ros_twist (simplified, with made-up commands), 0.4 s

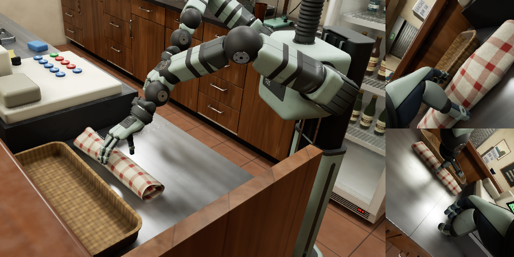R 485 -109 103, 0 1 -100, 91 41 0, 22, tips 13 22 104, 18 56 106, 3 57 105, -10 57 102. L 648 109 46, 17 11 -98, -88 -43 -21, 81, tips 13 10 103, 18 -89 104, 4 -90 105, -11 -90 102. Base. Camera 721 949 632, -28 -81 -51, -96 29 7

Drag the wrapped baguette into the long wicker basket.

right_twist: {linear: {x: 0.000, y: 0.000, z: 0.000}, angular: {x: 0.00, y: 0.00, z: 0.00}}
right_gripper: {position: 0.022}
right_thumb: {thumb_x: 0.000, thumb_y: 0.000, thumb_z: 0.000}
right_index: {index_x: 0.000, index_y: 0.000, index_z: 0.000}
right_middle: {middle_x: 0.000, middle_y: 0.000, middle_z: 0.000}
right_ring: {ring_x: 0.000, ring_y: 0.000, ring_z: 0.000}
left_twist: {linear: {x: -0.001, y: 0.000, z: -0.051}, angular: {x: 0.00, y: 0.00, z: 0.00}}
left_gripper: {position: 0.081}
left_thumb: {thumb_x: 0.000, thumb_y: 0.000, thumb_z: 0.000}
left_index: {index_x: 0.000, index_y: 0.000, index_z: 0.000}
left_middle: {middle_x: 0.000, middle_y: 0.000, middle_z: 0.000}
left_ring: {ring_x: 0.000, ring_y: 0.000, ring_z: 0.000}
cmd_vel: {linear: {x: 0.000, y: 0.000}, angular: {z: 0.000}}
